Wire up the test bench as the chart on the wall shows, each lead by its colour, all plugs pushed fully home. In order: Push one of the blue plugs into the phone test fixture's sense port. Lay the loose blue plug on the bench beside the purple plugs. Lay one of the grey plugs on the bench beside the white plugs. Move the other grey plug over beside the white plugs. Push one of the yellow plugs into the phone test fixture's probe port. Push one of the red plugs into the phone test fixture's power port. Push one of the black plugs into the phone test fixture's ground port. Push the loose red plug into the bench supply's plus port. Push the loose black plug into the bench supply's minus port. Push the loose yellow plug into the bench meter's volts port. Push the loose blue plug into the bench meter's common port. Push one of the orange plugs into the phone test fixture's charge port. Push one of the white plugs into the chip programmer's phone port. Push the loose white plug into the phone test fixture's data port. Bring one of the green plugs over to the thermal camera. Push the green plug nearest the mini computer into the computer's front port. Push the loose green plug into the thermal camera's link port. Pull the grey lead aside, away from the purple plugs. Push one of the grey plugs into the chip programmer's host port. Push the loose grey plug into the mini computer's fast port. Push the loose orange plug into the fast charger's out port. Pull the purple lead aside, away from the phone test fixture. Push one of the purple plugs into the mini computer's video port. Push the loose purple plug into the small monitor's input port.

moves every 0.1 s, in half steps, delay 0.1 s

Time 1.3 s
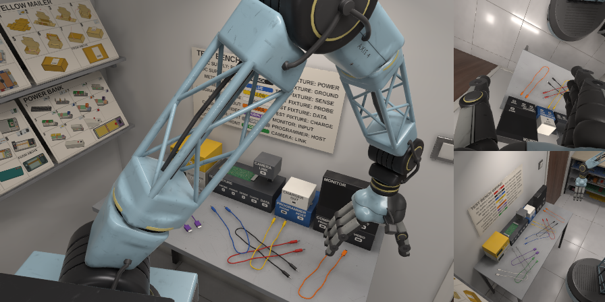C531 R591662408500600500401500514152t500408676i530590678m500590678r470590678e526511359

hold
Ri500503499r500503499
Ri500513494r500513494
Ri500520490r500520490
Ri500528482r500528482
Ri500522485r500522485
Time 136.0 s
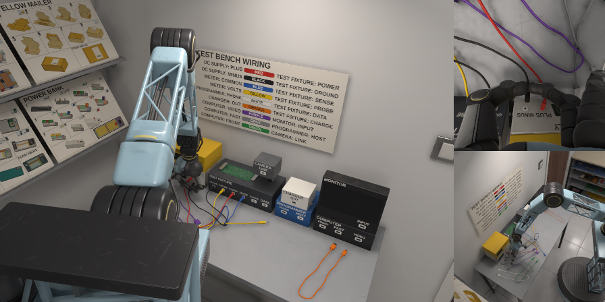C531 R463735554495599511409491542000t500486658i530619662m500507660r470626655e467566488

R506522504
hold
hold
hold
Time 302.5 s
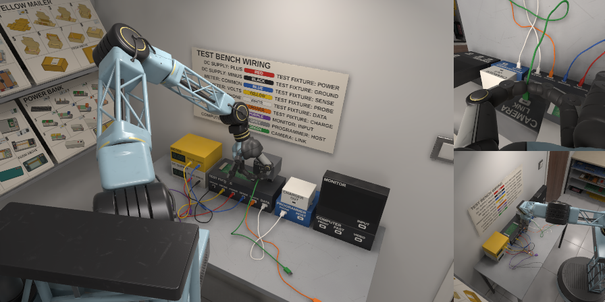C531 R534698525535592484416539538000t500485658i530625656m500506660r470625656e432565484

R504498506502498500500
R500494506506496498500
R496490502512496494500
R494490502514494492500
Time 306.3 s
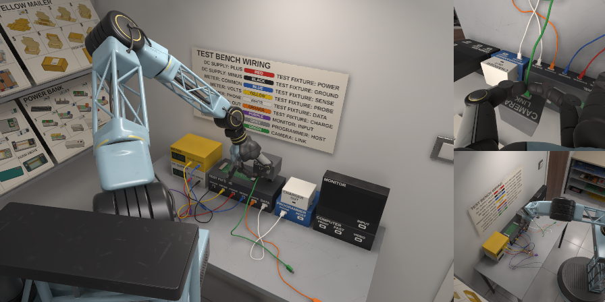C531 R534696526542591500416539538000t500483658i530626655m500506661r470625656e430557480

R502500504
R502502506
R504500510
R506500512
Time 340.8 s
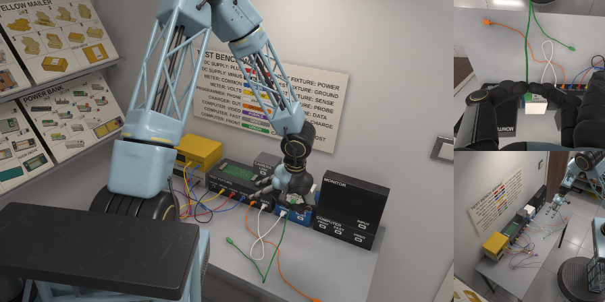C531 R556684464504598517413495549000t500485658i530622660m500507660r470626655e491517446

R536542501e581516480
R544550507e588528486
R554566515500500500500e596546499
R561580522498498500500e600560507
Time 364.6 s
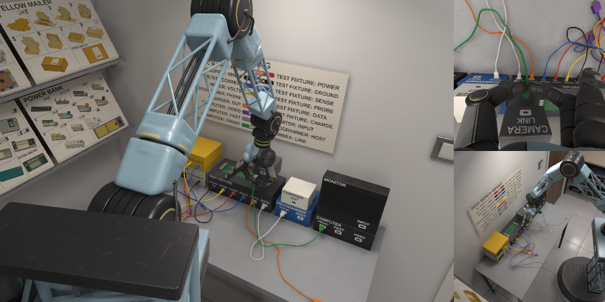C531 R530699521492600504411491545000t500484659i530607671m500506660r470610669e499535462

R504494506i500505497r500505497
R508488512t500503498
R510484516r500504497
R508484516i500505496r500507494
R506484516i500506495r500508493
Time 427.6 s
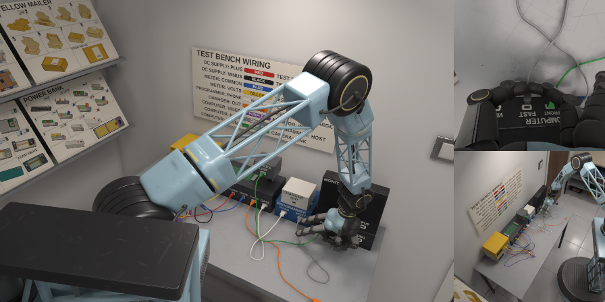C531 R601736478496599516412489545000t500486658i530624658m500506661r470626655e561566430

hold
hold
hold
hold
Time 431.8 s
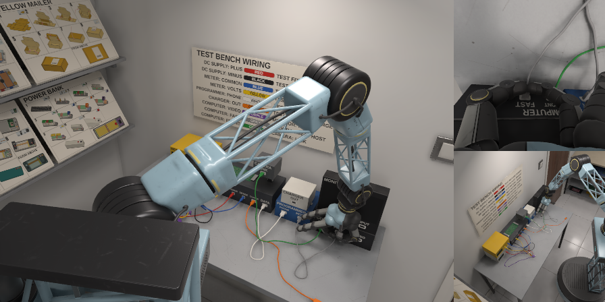C531 R604735487498598520409490540000t500485659i530626655m500505661r470626655e561568431

hold
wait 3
Rt500503498i500498501m500506499r500499502
Rt500500498m500511499
Rt500495499i500499501m500517498
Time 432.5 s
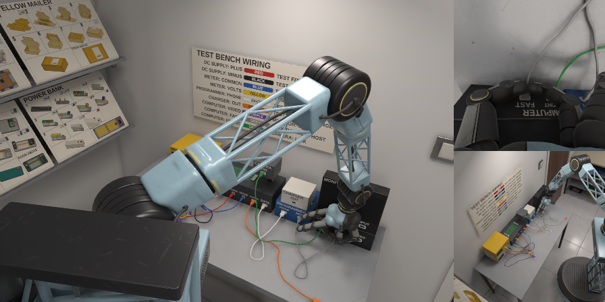C531 R604735487498598520409490540000t500485659i530625657m500506660r470626655e561568431

Rt500490500m500516500
Rt500490499m500508500
Rt500494500
Rt500498500
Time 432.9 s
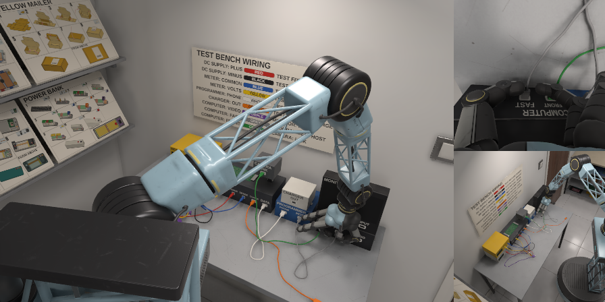C531 R604735487498598520409490540022t500477658i530625657m500522659r470624658e561568431

hold
hold
R498500498m500499501
R498498496
hold
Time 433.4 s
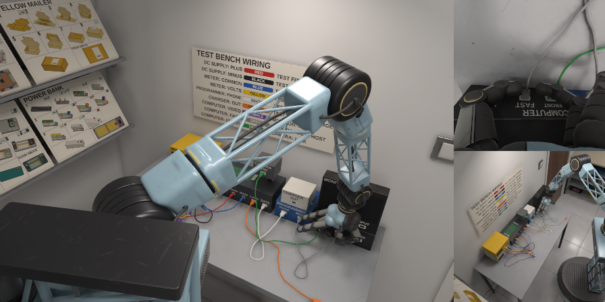C531 R603735486498598520409490540022t500476658i530625657m500522660r470624658e561568431

R498496498
R496492496
R498474496
R498448496e480458497
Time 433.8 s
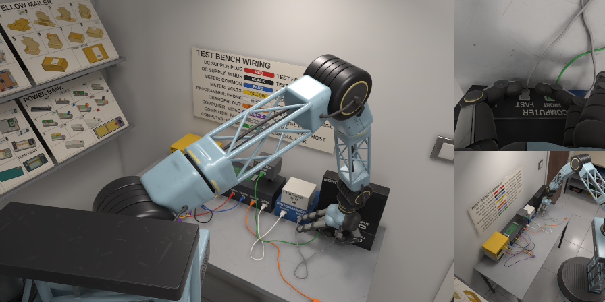C531 R603731486498598520409490540022t500476658i530625657m500521660r470624658e561565430

R490432484498514500500
R475434457496536502500
R462452431494554504500
R456476417494564504500
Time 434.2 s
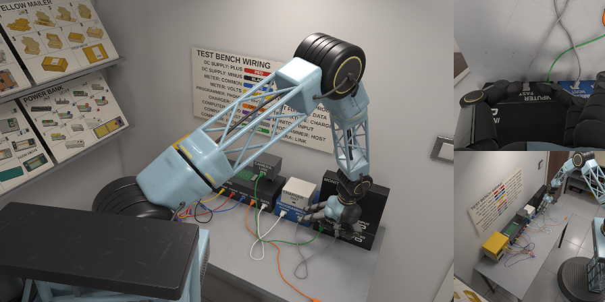C531 R599720478502598518420491559022t500476658i530625657m500521660r470624658e553551429

R452494415494568504500
R452502415494568506500
R452502413494568508500
R454500413494568508500
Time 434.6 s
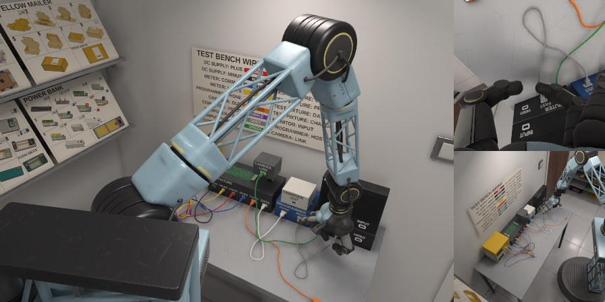C531 R590720460505599512458491590022t500476658i530625657m500521660r470624658e548544429

R452500415494568508500
R454500413496568508500
R454500413498568508500
R454502411498568508500
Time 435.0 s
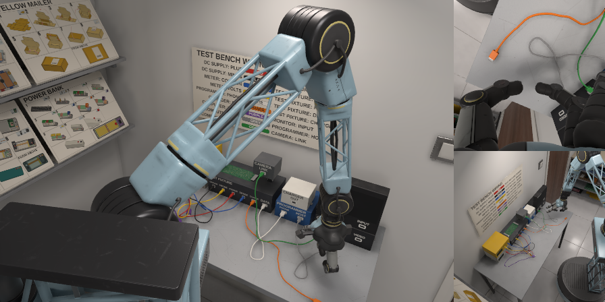C531 R579720440505600507512493599022t500476658i530625657m500521660r470624658e546539425

R458508421498562508500
R464524433500552508500
R475534453500536506500
R489538476
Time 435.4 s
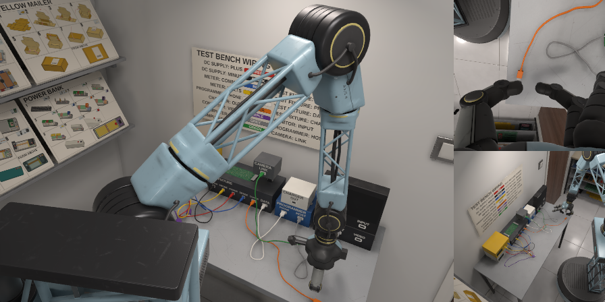C531 R573725427502600505544494589022t500476658i530625657m500521660r470624658e552540416

R496526496
hold
R502502500500500500500
R500500500
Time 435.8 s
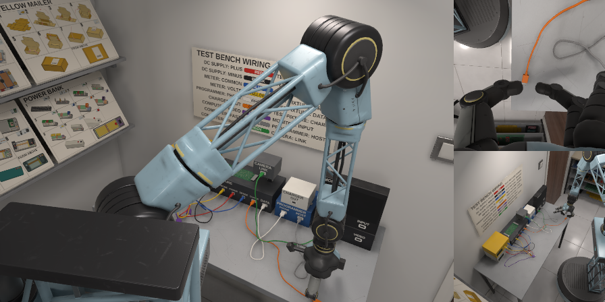C531 R573727427502600505544495589022t500476658i530625657m500521660r470624658e555543415

hold
hold
hold
hold
R498524500500508500500
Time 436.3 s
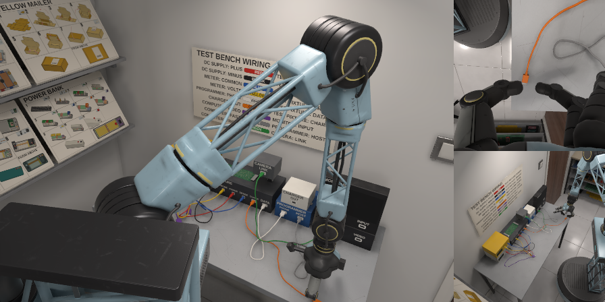C531 R573727427502600505545495589022t500476658i530625657m500521660r470624658e555543415

R496550500500516500500
R494568500500520500500
R496564500500518498500e553564461
R496548500e543550463
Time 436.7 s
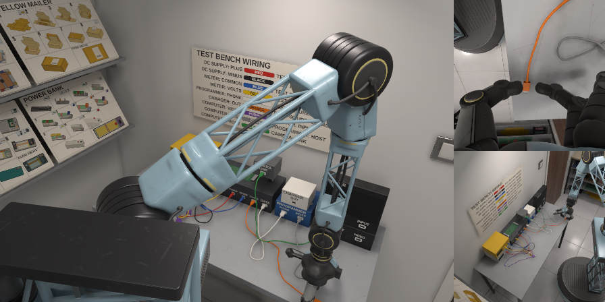C531 R572739428503600504555495583022t500476658i530625657m500521660r470624658e564554412

R498528500500504500500
R500516502
R498512500
hold
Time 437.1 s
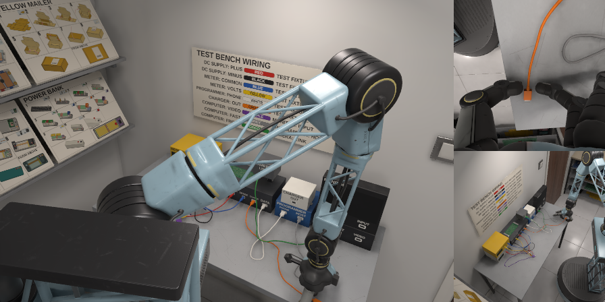C531 R571743427503600504557495582021t500477657i530625657m500521660r470624658e566558411

hold
Rm500501500
Rt500499502
Rt500498503
hold
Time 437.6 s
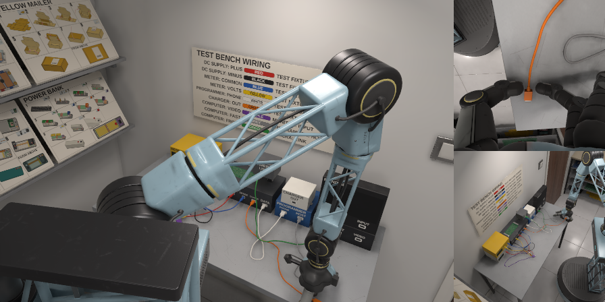C531 R571743427503600504556496582021t500477656i530625657m500521660r470624658e566558411

hold
R502504502t500501502m500497500
R504500502t500503502m500495500
hold
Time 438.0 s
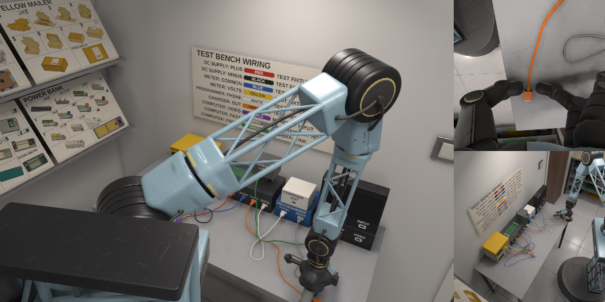C531 R572743427503600504556496582017t500479657i530625657m500518660r470624658e566558411

Rt500504501m500495500
Rm500495500
Rt500503500m500495500
Rt500503500m500495500
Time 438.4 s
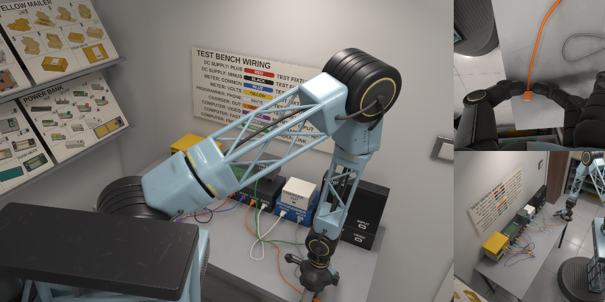C531 R572743427503600504557495582008t500482657i530625657m500513660r470624658e566558411

Rt500503500m500495500
Rt500503501m500495500
Rt500504501m500496500
Rt500499500m500499499
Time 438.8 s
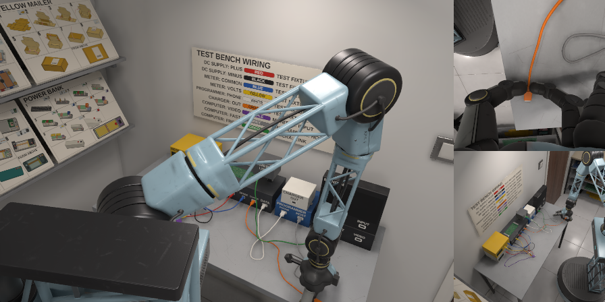C531 R572743427503600504557495582000t500485657i530625657m500508660r470624658e566558411

Rt500500499i500497502m500498498r500499500
Rt500502499i500493506m500495497r500496503
R500500500i500493506r500495504
R500492500i500493506r500497502
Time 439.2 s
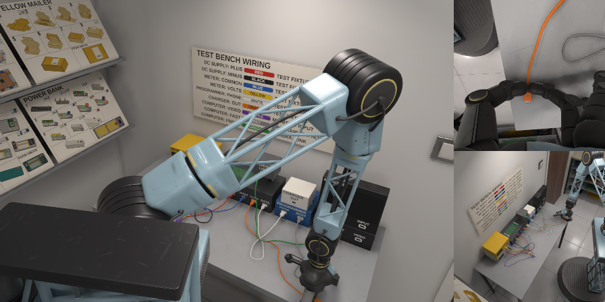C531 R572743428503600504556495582000t500485657i530618662m500507659r470615665e566558410

R500484500i500492506
R500474500t500503499i500493505m500495498r500501500
R498470500i500493505r500501500
R500466500t500504499i500492505m500493497r500499500
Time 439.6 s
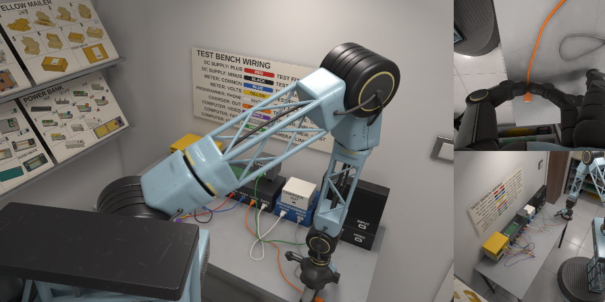C531 R572738428503600504556495582000t500486657i530610668m500507659r470614666e564554411

R500468500t500504498i500492505r500497502
R500474500t500505498i500493504m500493496r500496503
R498482500500500500500i500494503
R498490500i500495503r500501499
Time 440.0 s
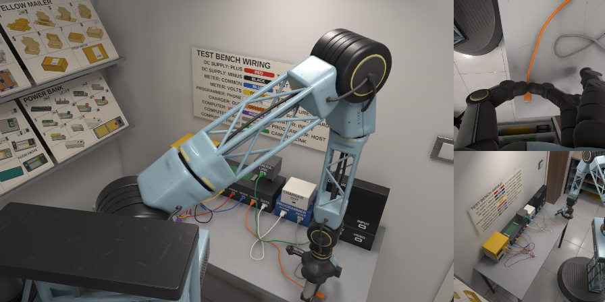C531 R572733428503600504556495582000t500486658i530602673m500507660r470608670e560549413

Ri500495502m500492496
Ri500495502
Ri500497501r500497502
Ri500497501r500495503
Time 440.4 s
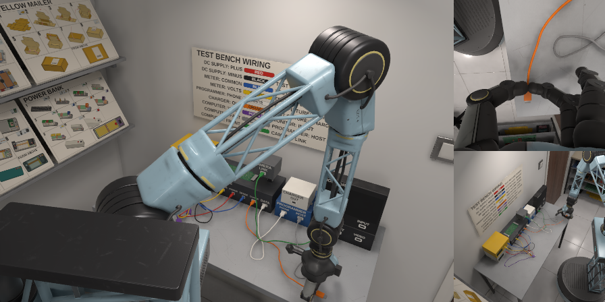C531 R572732428503600504556495582000t500486658i530596675m500506660r470608670e559548413

hold
R500496502500498500500t500507496i500501500m500490494r500499500
R500478506500484498500t500510494i500503499m500484490
R500458512500468498500t500511494i500504498r500500499
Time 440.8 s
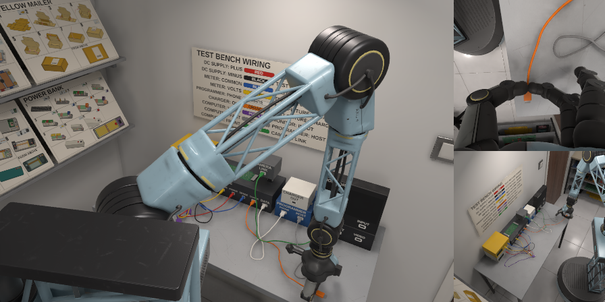C531 R572730428503600505550494586000t500486658i530597675m500506660r470604672e558547414

R500438518498452496500m500483489r500498501
R501428528498442496500t500512493i500501499m500482488r500496502
R503434542498438496500r500495502
R503446552498436498500t500513493i500499501m500481487r500496502
